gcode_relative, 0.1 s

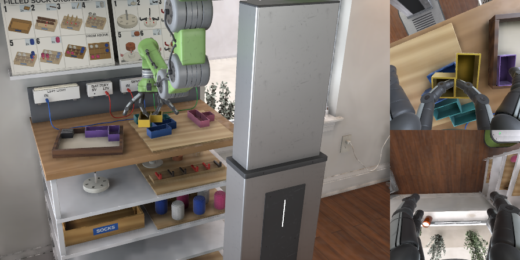R 536 -615 1048, 0 0 -100, 0 100 0, 126, tips 18 -74 147, 18 74 147, -18 74 147, -18 -74 147. L 487 184 942, -18 7 -98, 38 93 0, 126, tips 18 98 131, 18 -104 128, -18 -7 146, -18 8 146. Base. Camera -1079 690 1591, 84 -37 -40, -40 -91 1

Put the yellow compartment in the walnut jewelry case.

T2 G91 G1 X2.6 Y13.7 Z0.1 A0.0 B0.0 C4.1 S126.1
